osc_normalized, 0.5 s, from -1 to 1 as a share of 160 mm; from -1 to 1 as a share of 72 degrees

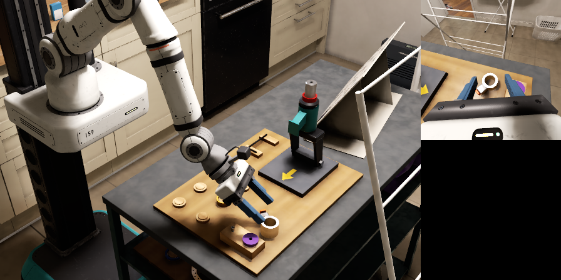R 714 54 88, 70 26 -67, 36 -93 1, 62. Base. Camera 1266 -724 969, -55 60 -58, 74 67 -2

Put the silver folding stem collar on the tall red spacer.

[0.025, 0.017, -0.036, 0.002, 0.003, -0.003, -0.13, 0.000, 0.000, 0.000]
